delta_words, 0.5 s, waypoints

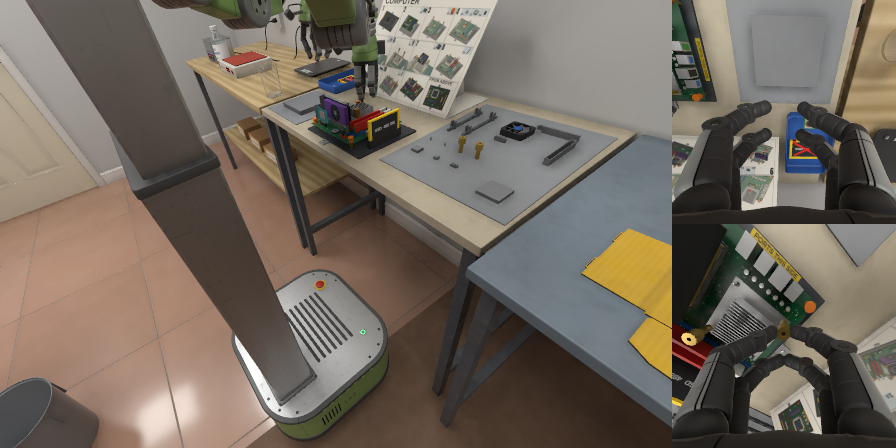R 53 322 925, -1 100 0, 23 0 97, 10, tips 19 -13 146, 18 13 146, -18 6 143, -18 -6 143. L -90 241 1114, 0 100 0, -56 0 83, 28, tips 18 22 146, 18 -22 147, -18 -23 147, -18 22 146. Base. Camera 1193, -9 66 74, 99 13 0

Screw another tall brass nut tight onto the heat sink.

R left 3 away 15 ccw 49 open 7t500496500i500504500m500504500r500496500 L right 0 close 1i500501500m500500500r500500500 B500500500
